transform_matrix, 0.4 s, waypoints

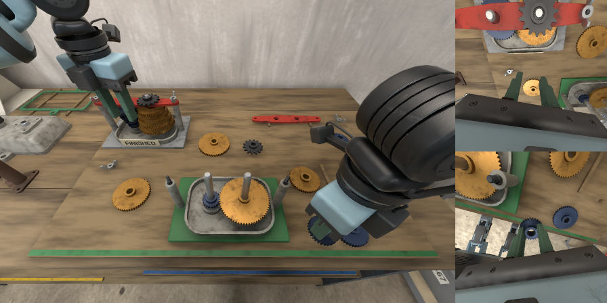R 316 -164 99, -5 -3 -100, 50 -86 0, 24. L 539 234 163, -1 1 -100, -26 -96 0, 34. Base. Head 0 49. Camera 220 0 396, 66 0 -75, 0 -100 0
right matrix: 0.863 0.503 -0.054 0.316 0.502 -0.865 -0.025 -0.164 -0.059 -0.005 -0.998 0.099; gripper: 0.024
left matrix: 0.964 -0.265 -0.007 0.539 -0.265 -0.964 0.005 0.234 -0.008 -0.003 -1.000 0.163; gripper: 0.034
base: 0.000 0.000 0.000
head: -0.001 0.851

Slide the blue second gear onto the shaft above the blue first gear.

right matrix: 0.863 0.503 -0.054 0.340 0.502 -0.864 -0.031 -0.098 -0.062 0.000 -0.998 0.172; gripper: 0.000
left matrix: 0.964 -0.265 -0.007 0.539 -0.265 -0.964 0.005 0.233 -0.008 -0.003 -1.000 0.162
base: 0.000 0.000 -0.001
